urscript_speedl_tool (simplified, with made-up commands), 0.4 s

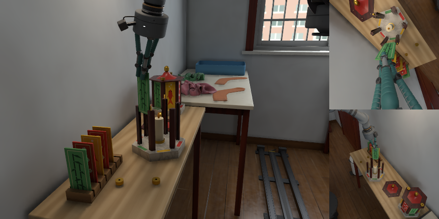R -77 154 845, -21 95 23, 93 27 -27, 10. Base. Camera 1214, 0 31 95, 100 1 0

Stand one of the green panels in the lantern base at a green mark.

speedl(in_tool([-0.027, 0.045, 0.162, 0.00, 0.00, 0.00]), a=5)
rq_move(238)
set_base([0.000, 0.000, 0.000])
